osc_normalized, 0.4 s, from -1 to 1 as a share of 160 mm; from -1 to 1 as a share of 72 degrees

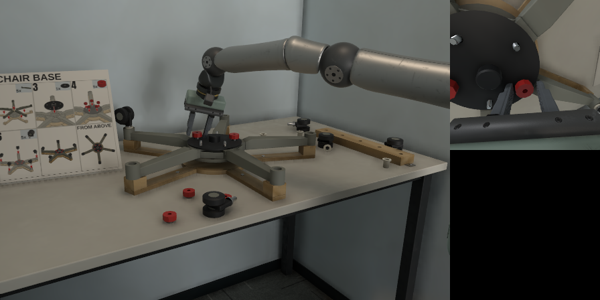R 848 -10 88, 31 -1 -95, 69 69 22, 39. Camera 75 974 427, 54 -79 -30, -82 -57 1

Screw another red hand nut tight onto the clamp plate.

[0.001, -0.001, 0.006, -0.208, 0.007, 0.630, 0.29]
